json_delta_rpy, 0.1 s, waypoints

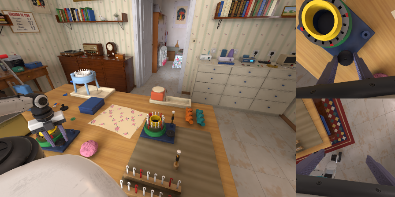R 432 -254 382, 0 1 -100, 0 -100 -1, 128. L 85 690 54, 0 1 -100, 100 -7 0, 46. Base. Head 46 32. Camera 132 60 576, 60 61 -52, 72 -70 0

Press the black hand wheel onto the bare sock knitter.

{"right": {"position": {"x": 1.1, "y": 3.0, "z": 1.9}, "rotation": {"roll": -0.2, "pitch": 0.1, "yaw": 0.0}}, "left": {"position": {"x": 0.0, "y": 0.0, "z": -22.0}, "rotation": {"roll": -0.5, "pitch": 0.1, "yaw": -0.3}, "grip": 0.28}, "base": {"forward": 0.1, "left": 0.0, "turn_left": 0.0}, "head": {"pan": -0.1, "tilt": 0.1}}
